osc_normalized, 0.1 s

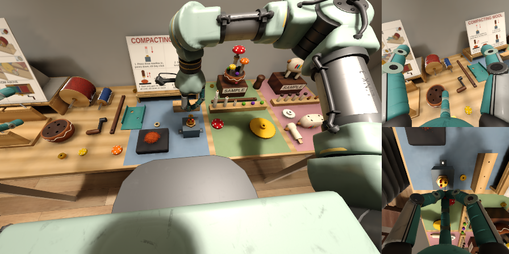R 429 -32 155, 0 0 -100, 86 -51 0, 2, tips 0 -10 145, 7 4 145, -8 4 145. L 384 480 271, 95 -24 -20, -16 -92 35, 142, tips 0 82 147, 71 -41 147, -71 -41 147. Base. Head -5 55. Camera 96 -4 499, 57 -5 -82, -9 -100 0

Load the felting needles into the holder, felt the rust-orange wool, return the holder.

[0.000, 0.000, -0.029, 0.000, 0.000, 0.000, 1.00, 0.000, 0.000, 0.000, 0.000, 0.000, 0.000, 0.000, 0.000, 0.000, 0.000, 0.000, 0.000, 0.000, 0.000, 0.000, -1.00, 0.000, 0.000, 0.000, 0.000, 0.000, 0.000, 0.000, 0.000, 0.000, 0.000, 0.000, 0.000, 0.000, 0.000]
